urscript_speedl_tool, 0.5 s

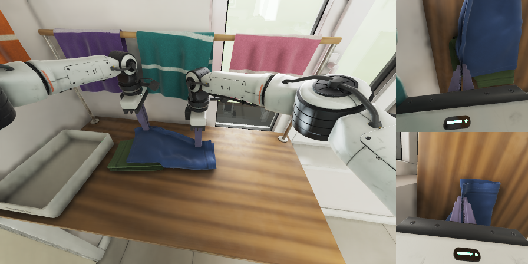R 1 435 419, -1 100 -1, -4 -1 -100, 5. L -217 402 481, 1 100 7, -4 8 -100, 5. Base. Head 0 42. Camera 468, 0 67 74, 100 0 0

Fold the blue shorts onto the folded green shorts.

speedl(in_tool([0.002, -0.014, 0.010, 0.02, 0.01, 0.00]), a=5) # right
rq_move(255) # right
speedl(in_tool([0.002, -0.016, 0.016, 0.04, 0.00, 0.00]), a=5) # left
rq_move(241) # left
set_base([0.000, 0.000, 0.000])
set_head([0.00, 0.00])
